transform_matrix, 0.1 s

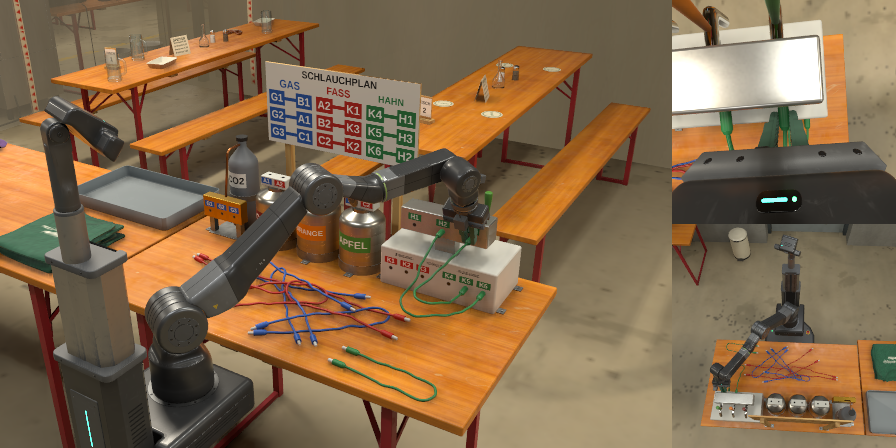R 736 -424 207, 39 0 -92, 1 -100 0, 15. Base. Camera -947 -1060 1099, 76 48 -43, 53 -85 -1
matrix: 0.921 0.006 0.389 0.736 0.007 -1.000 0.001 -0.424 0.389 0.002 -0.921 0.207; gripper: 0.015
base: 0.000 0.000 0.000

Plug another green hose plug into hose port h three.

matrix: 0.925 0.006 0.380 0.734 0.008 -1.000 -0.002 -0.424 0.380 0.005 -0.925 0.207; gripper: 0.030
